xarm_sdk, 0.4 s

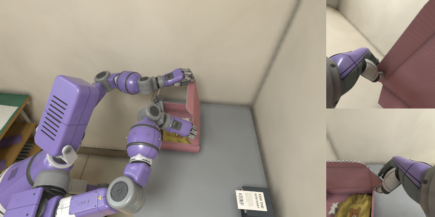R 619 129 229, 34 40 -85, 87 -49 11, 32, tips 15 23 125, 21 70 126, 4 70 125, -13 71 122. L 660 364 295, 83 29 -49, -53 8 -85, 0, tips 15 -39 123, 21 -50 125, 4 -53 125, -12 -57 121. Base. Camera 480 -444 1002, 4 67 -74, 100 -5 1
right.set_servo_cartesian([619.2, 129.0, 229.3, 172.5, -30.6, 64.5])
right.set_gripper_position(282)
right.move_thumb(15.2, 23.4, 124.7)
right.move_index(20.8, 70.3, 125.7)
right.move_middle(4.1, 70.2, 125.3)
right.move_ring(-12.7, 71.3, 121.5)
left.set_servo_cartesian([659.6, 364.1, 294.6, -119.8, 12.5, -77.9])
left.set_gripper_position(0)
left.move_thumb(15.0, -38.7, 123.3)
left.move_index(20.7, -50.0, 124.6)
left.move_middle(3.6, -53.5, 124.8)
left.move_ring(-12.3, -57.3, 121.0)
base.move(0.0, 0.0, 0.0)

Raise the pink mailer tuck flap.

right.set_servo_cartesian([628.2, 128.3, 230.8, 172.5, -30.6, 64.5])
right.set_gripper_position(281)
right.move_thumb(15.3, 23.3, 124.8)
right.move_index(20.9, 70.2, 125.8)
right.move_middle(4.1, 69.3, 125.2)
right.move_ring(-12.7, 71.4, 121.6)
left.set_servo_cartesian([670.6, 362.9, 295.0, -125.9, 14.6, -79.2])
left.move_thumb(21.3, -66.9, 109.6)
left.move_index(19.3, -33.3, 116.2)
left.move_middle(4.8, -44.7, 119.7)
left.move_ring(-11.8, -51.2, 118.9)
